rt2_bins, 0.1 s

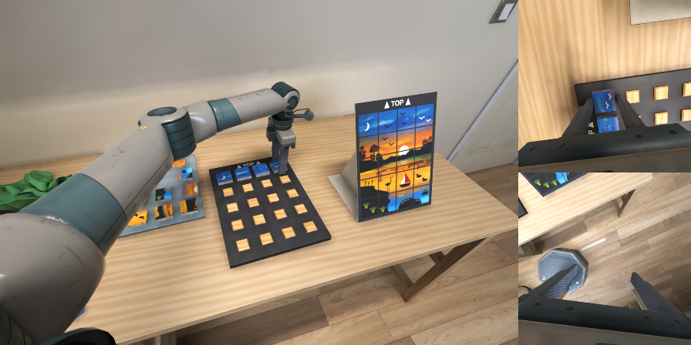R 386 -462 274, 0 0 -100, 0 -100 0, 128. L 762 143 32, 0 0 -100, -83 -56 0, 55. Base. Head 17 44. Camera 133 22 611, 69 21 -70, 29 -96 0

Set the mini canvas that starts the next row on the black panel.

0 128 128 128 128 128 128 0 128 128 132 128 128 128 126 128 128 128 128 128
